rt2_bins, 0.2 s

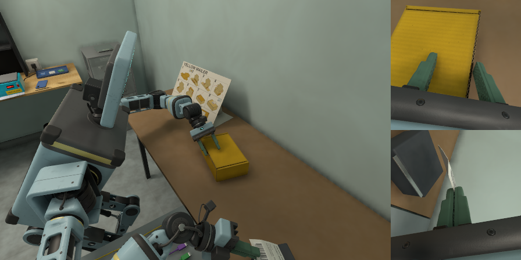R 567 -492 186, 88 -25 -40, 42 0 91, 0. L 582 29 83, 30 -73 -61, -95 -17 -27, 55. Base. Camera 386 -755 783, 12 80 -59, 98 -17 -3

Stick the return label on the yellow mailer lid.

0 129 128 128 128 128 128 255 128 128 128 128 128 128 128 128 128 128
